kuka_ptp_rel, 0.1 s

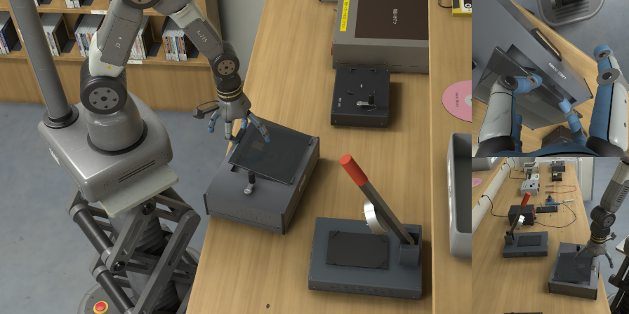R joints 27 20 134 -6 21 -54, 276 -140 125, 4 -7 -100, 84 54 0, 37, tips 0 -25 122, 76 0 121, 0 26 122, -76 0 121. Torso joints 288. Camera -391 -1260 1364, 35 61 -71, 82 -57 -9

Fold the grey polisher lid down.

PTP_REL {A1 -0.13, A2 1.29, A3 0.16, A4 -0.38, A5 -1.30, A6 0.55}
GRIP(22.0)
